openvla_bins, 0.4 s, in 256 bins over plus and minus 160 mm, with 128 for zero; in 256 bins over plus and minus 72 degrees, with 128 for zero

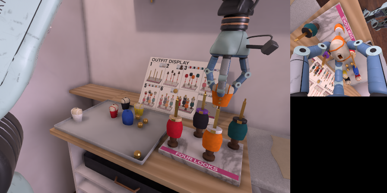R 213 -21 448, -2 94 33, -100 -2 0, 36, tips 0 -27 146, 24 13 146, -20 12 146. Base. Camera 385, 3 -93 -36

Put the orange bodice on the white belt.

128 135 130 128 128 128 37 128 128 128 128 128 128 128 128 128 128 128 128
